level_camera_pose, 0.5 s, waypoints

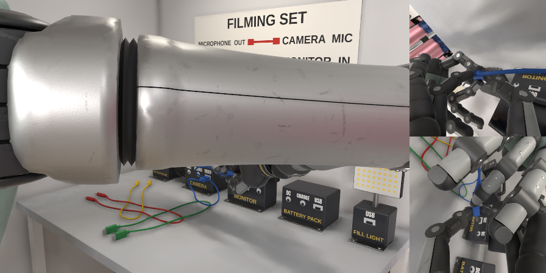R 64 262 869, -44 38 81, 16 -86 49, 5, tips 0 -15 144, 23 77 145, 0 8 146, -23 77 145. L 40 257 876, 56 72 -41, -3 52 86, 13, tips 0 18 143, 23 -79 145, 0 -13 144, -23 -78 145. Base. Camera 395, 0 20 98, 100 0 0
R516565467456538581516414549005t500500500i500500500m500500500r500500500 L510564469556572459497552586013t500500500i500500500m500500500r500500500 B500500500

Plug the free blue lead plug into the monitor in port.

R516565467456538581516414549012t500495500i500501499m500505500r500501501 L510564469556571459497552586000t500477489m500534480
